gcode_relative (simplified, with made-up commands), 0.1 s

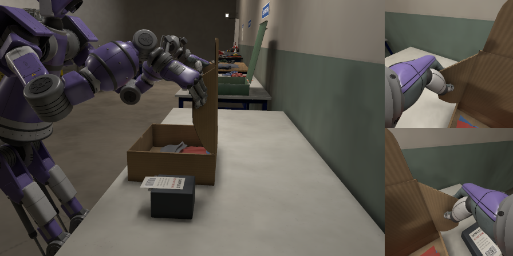R 621 -228 1089, 40 41 -82, 73 -68 1, 0, tips 15 39 124, 20 53 125, 4 53 127, -13 54 121. L 623 217 1088, 39 -42 -82, -74 -67 -1, 0, tips 15 -39 124, 21 -52 125, 4 -53 125, -12 -52 122. Base. Camera 685 -1187 1251, -9 96 -25, 100 9 1

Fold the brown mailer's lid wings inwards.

T1 G91 G1 X-2.0 Y1.5 Z0.0 A-0.2 B-0.1 C-1.6 S0.0
T2 G91 G1 X-1.8 Y-1.6 Z-0.1 A-0.1 B-0.1 C2.1 S0.6
